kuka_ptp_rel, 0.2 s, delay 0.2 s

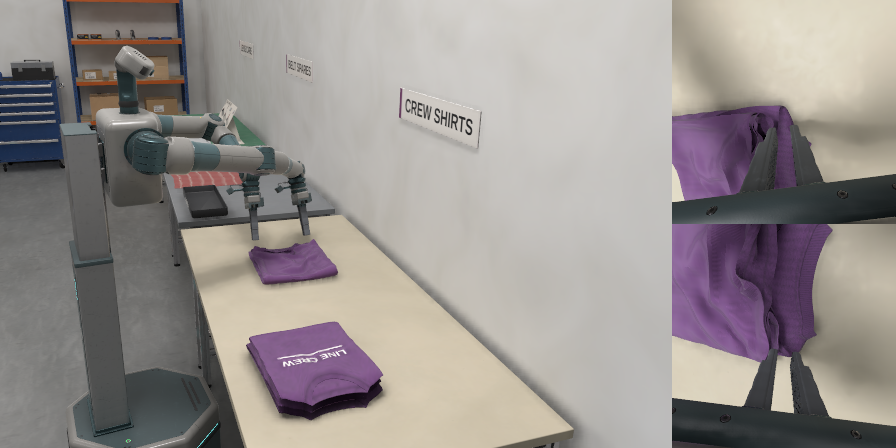R joints 80 -13 -113 38 -94 84 -117, 715 29 867, 5 -34 -94, 16 93 -33, 19. L joints 84 32 -114 111 -99 49 -111, 505 61 865, -5 -32 -94, 17 93 -33, 19. Torso joints 790. Base. Camera -252 -2199 1750, 42 85 -33, 90 -44 1

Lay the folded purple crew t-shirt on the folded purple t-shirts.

R: PTP_REL {A1 1.85, A2 4.72, A3 1.05, A4 7.93, A5 0.14, A6 -1.40, A7 2.93}
L: PTP_REL {A1 1.37, A2 -1.81, A3 0.31, A4 1.03, A5 -0.14, A6 2.30, A7 2.96}
